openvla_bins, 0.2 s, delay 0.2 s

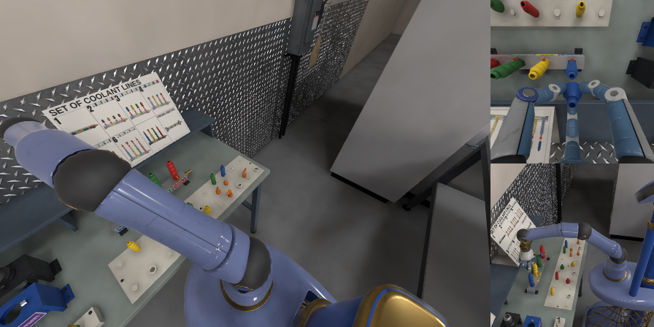R -510 100 602, 0 68 74, -94 26 -24, 24, tips 0 -19 146, 17 10 146, -18 10 145. Base. Camera 729, 0 -67 -74

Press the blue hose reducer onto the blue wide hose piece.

129 141 141 128 129 127 16 128 128 128 128 128 128 128 128 128 128 128 128
